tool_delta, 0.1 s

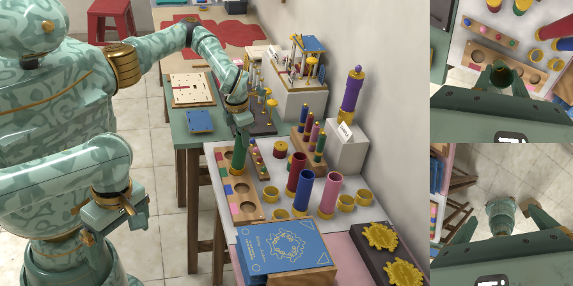R -157 656 528, 0 100 0, -62 0 -78, 110. L 113 790 1039, 19 98 7, 34 0 -94, 40. Base. Camera 941, 2 61 79, 100 -4 0

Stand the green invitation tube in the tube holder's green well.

R500500500 L489500505500507500495 B500500500
